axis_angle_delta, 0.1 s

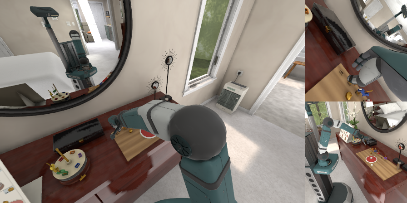R 482 398 121, 19 3 -98, 63 76 15, 27, tips 15 26 124, 21 68 126, 4 67 125. Base. Camera 27 173 675, 80 0 -60, 0 -100 0

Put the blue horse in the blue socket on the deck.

position: 5.7 -3.3 0.5; rotation: 0.16 -0.15 -0.98 6.2; gripper: 2.7; thumb: 0.0 0.0 0.0; index: 0.0 0.0 0.0; middle: 0.0 0.0 0.0
base: 0.0 0.0 0.0
